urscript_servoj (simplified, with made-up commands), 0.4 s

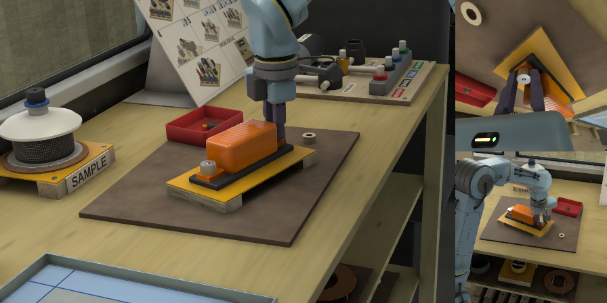R joints 20 22 -3 102 -16 65 -88, 505 -183 925, 1 0 -100, -73 68 -1, 22. Torso joints 395. Camera 97 807 1331, 42 -83 -38, -90 -43 -6
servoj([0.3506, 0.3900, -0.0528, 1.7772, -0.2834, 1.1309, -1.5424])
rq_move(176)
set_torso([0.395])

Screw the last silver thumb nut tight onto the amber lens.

servoj([0.3790, 0.3872, -0.0211, 1.7850, -0.2945, 1.1242, -1.6547])
rq_move(122)
